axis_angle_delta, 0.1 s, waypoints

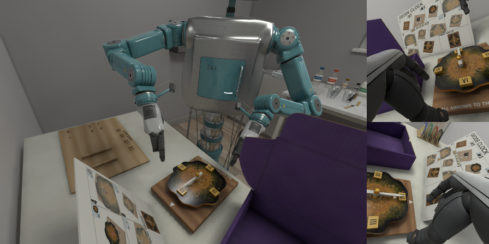R 567 -131 956, -7 16 -98, 92 40 0, 43, tips 15 7 125, 15 87 125, 7 43 74. L 474 94 902, 20 -30 -93, -96 12 -25, 43, tips 15 -7 124, 15 -87 126, 7 -44 74. Base. Camera 953 16 1288, -85 -18 -50, -24 97 5

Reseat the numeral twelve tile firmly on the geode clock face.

done
